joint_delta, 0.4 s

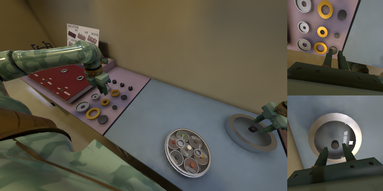R joints 93 36 -104 53 -109 90 -115, 602 -348 94, -1 0 -100, -97 -26 1, 46. L joints 114 89 -109 125 125 -109 71, 341 410 181, -1 0 -100, 2 -100 0, 18. Torso joints 354. Base. Camera 129 40 550, 59 34 -73, 50 -87 0

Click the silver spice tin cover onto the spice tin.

R489498502499500489506500 L499498500501499498504500 B500500500
